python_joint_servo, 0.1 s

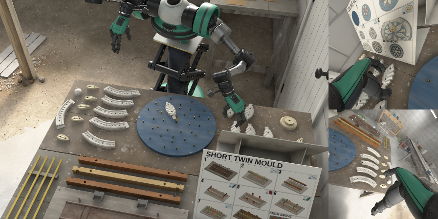R joints 127 37 -79 108 -99 96 -111, 502 -63 246, 0 0 -100, 100 0 0, 96, tips 15 -12 123, 23 106 124, 6 106 125, -10 40 66, -21 39 60. L joints 57 64 -21 88 31 -104 70, 541 557 65, 0 -1 -100, -27 -96 1, 57, tips 15 -11 124, 24 -83 126, 6 -82 125, -10 -40 66, -21 -39 59. Torso joints 163. Base. Camera 1656 787 1309, -60 -32 -73, -48 88 1
right.servo_j([2.220, 0.644, -1.370, 1.881, -1.727, 1.684, -1.932])
right.gripper.move(0.096)
right.move_thumb(0.015, -0.012, 0.123)
right.move_index(0.023, 0.106, 0.124)
right.move_middle(0.006, 0.106, 0.125)
right.move_ring(-0.010, 0.040, 0.066)
right.move_little(-0.021, 0.039, 0.060)
left.servo_j([0.987, 1.113, -0.366, 1.542, 0.543, -1.816, 1.222])
left.gripper.move(0.057)
left.move_thumb(0.015, -0.011, 0.124)
left.move_index(0.024, -0.083, 0.126)
left.move_middle(0.006, -0.082, 0.125)
left.move_ring(-0.010, -0.040, 0.066)
left.move_little(-0.021, -0.039, 0.059)
torso.move(0.163)
base.move(0.000, 0.000, 0.000)

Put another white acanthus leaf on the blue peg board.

right.move_middle(0.005, 0.106, 0.125)
right.move_little(-0.020, 0.038, 0.060)
left.servo_j([1.110, 1.044, -0.414, 1.332, 0.394, -1.902, 1.333])
